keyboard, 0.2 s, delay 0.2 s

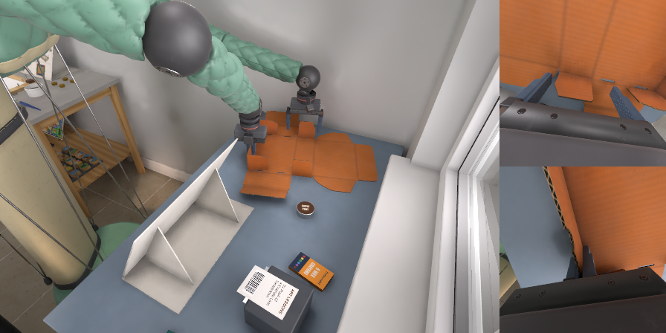R -17 681 885, 1 100 0, 98 -1 -21, 3. L 193 649 1012, 0 100 0, -98 0 21, 110. Base. Camera 700, -2 64 77, 100 4 0

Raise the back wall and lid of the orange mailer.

R> x3 L> a10 r14 w3
